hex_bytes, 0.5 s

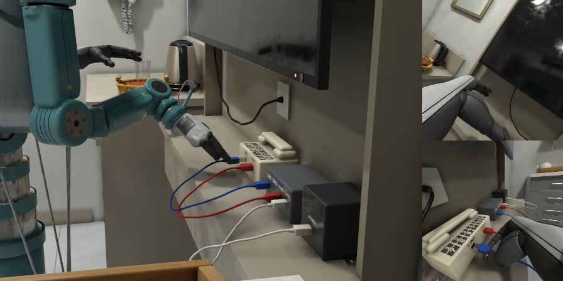R 35 363 1251, 68 71 18, 24 2 -97, 4, tips 15 34 124, 15 61 125, 7 45 63. L -242 178 1595, 85 18 -49, -51 11 -85, 96, tips 15 12 123, 21 -106 124, 4 -106 125. Base. Camera 405, 0 25 97, 100 0 0

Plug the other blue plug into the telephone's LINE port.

842807849800800800FFF800800800800800800800800800800800800800800800000800800800800800800800800800800800800
